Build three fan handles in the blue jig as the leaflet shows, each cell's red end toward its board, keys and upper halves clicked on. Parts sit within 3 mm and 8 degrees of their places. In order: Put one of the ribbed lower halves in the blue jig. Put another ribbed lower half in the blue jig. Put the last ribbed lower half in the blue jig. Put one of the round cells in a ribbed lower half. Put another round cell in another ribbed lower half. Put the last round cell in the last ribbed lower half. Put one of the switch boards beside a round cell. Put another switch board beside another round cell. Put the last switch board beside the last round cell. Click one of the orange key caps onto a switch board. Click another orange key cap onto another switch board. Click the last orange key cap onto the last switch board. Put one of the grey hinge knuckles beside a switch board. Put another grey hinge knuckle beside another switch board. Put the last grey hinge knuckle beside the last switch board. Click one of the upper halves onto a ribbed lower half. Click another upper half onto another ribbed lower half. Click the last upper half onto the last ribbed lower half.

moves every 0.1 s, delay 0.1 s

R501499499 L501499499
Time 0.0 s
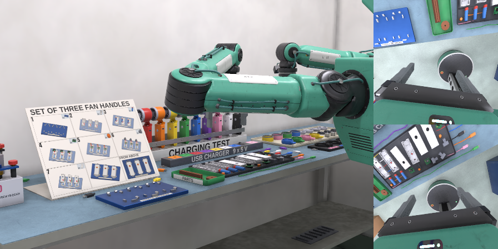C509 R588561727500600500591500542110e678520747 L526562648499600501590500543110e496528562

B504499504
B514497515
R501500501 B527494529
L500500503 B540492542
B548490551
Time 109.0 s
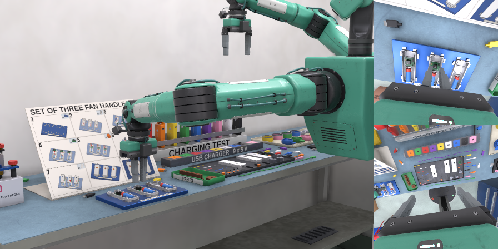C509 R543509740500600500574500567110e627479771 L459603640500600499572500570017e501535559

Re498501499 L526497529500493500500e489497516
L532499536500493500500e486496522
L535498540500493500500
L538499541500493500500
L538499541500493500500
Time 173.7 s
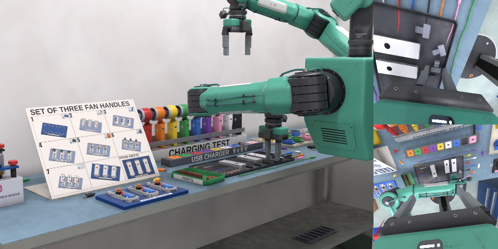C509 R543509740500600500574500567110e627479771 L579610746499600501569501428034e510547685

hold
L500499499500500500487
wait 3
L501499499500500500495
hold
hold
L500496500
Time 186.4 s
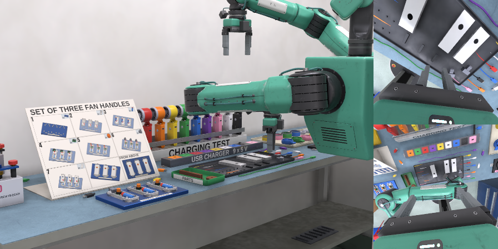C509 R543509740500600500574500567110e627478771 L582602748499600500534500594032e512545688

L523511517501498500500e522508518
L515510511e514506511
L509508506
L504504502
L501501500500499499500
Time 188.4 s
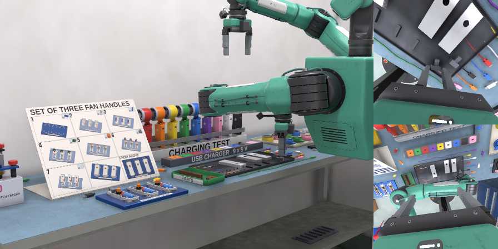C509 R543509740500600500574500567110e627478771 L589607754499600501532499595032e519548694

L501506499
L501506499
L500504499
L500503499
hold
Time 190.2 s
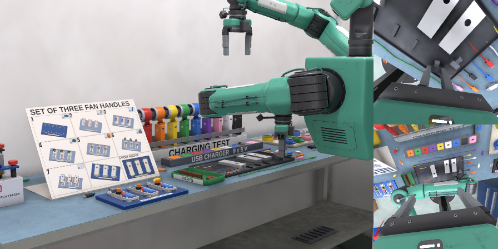C509 R543509740500600500574500567110e627478771 L589607754499600500532500595025e519548694

L495478495500501500500
L489479491500502500500
L480484483500503500500
L471490475500504500500e471492474
L462495469500505500500
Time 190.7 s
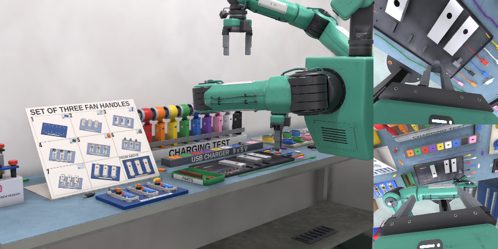C509 R543509740500600500574500567110e627478771 L579598745499600501537499593025e511543687

L458498466500505500500
L457500464499504500500
L456500464499504500500
L456499465500504500500e470497450
L456499465500505500500e473495448
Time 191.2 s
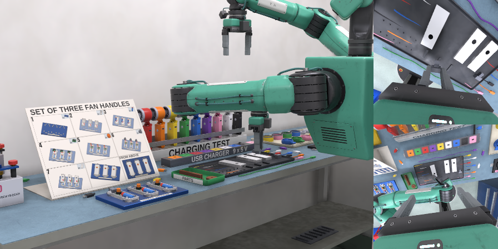C509 R543509740500600500574500567110e627478771 L558598728500600501543499590025e493543662

L457499464499505500500
L457500464499504500500
L457500465500504501500
L456499465500504501500
L456499465499504500500e491493444
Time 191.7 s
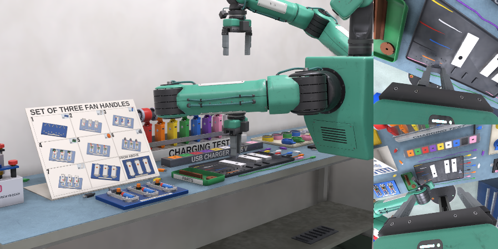C509 R543509740500600500574500567110e627478771 L535598709500600501551499586025e483541632

L457499465499505500500
L458499465500505500500
L457499465500504501500
L456499466500504501500
L457499466500504501500
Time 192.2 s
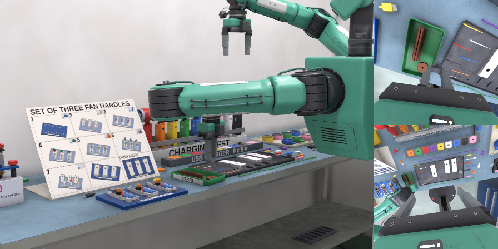C509 R543509740500600500574500567110e627478771 L509598688500600501559499581025e483539601

L457499465499504500500e509493453
L457499465499505500500
L457499466500505501500
L457499466500504501500
L457499466500504501500
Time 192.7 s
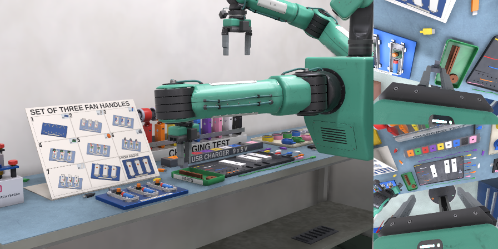C509 R543509740500600500574500567110e627479771 L488598671500600501564500576025e490537578

L457499465500504500500
L457499465500504500500
L457499466500505501500
L460502468500505501500
L464506471500504501500
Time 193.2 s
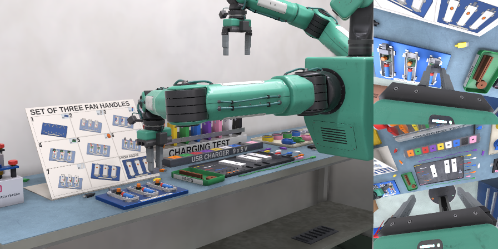C509 R543509740500600500574500567110e627479771 L465599652500600501571499571025e497536564

L470509476500503501500
L477510481500503501500
L486510487
L492508493499501501500
L497504497
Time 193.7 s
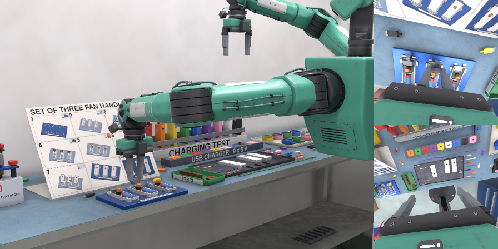C509 R543509740500600500574500567110e627479771 L454604643499600500574500568025e499536562

hold
hold
hold
L501499500
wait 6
L503498501
hold
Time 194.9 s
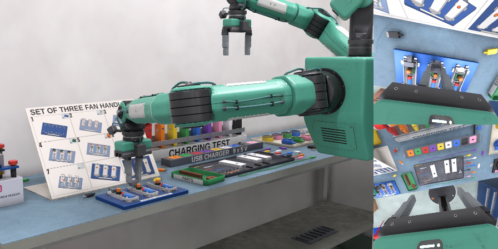C509 R543509740500600500574500567110e627479771 L453605642499600500574501567025e499536562

hold
L501499500
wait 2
L502500500
L502501499500499500500
L502502499
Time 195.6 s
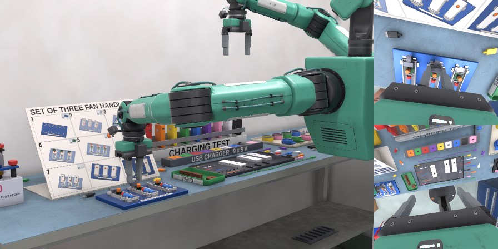C509 R543509740500600500574500567110e627479771 L454605643499600500573501568025e499537562

hold
L501500500
L501500501
L501500501
L500500501
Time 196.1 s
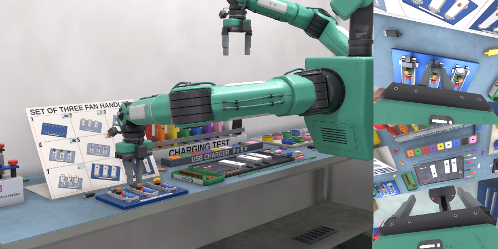C509 R543509740500600500574500567110e627479771 L454606643499600500573501568025e499537562

L500500500
L501500500
L502500499
L502501500
L501502500
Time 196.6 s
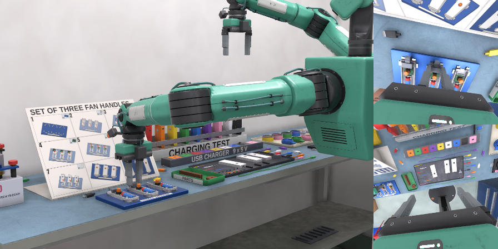C509 R543509740500600500574500567110e627479771 L454607643499600500573501568025e499537562

L501502500
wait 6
L501499500
hold
hold
hold
L501499500500500500510
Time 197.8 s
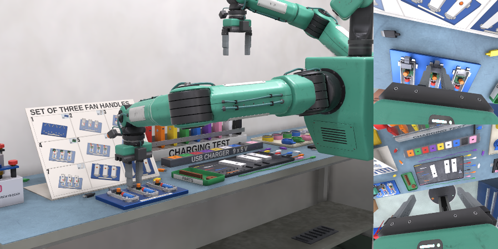C509 R543509740500600500574500567110e627479771 L454608643499600500573501568025e498537562

L501499500500500500507
hold
hold
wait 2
L501496500
L501492500
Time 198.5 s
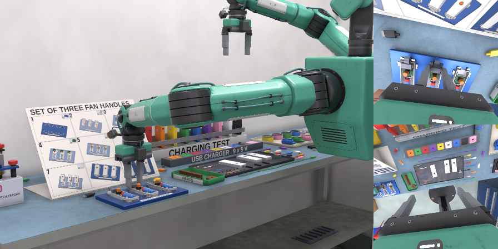C509 R543509740500600500574500567110e627479771 L454608643499600500573501568032e498537562

L502488500
L503485501
L506485504
L512488509
L521492517
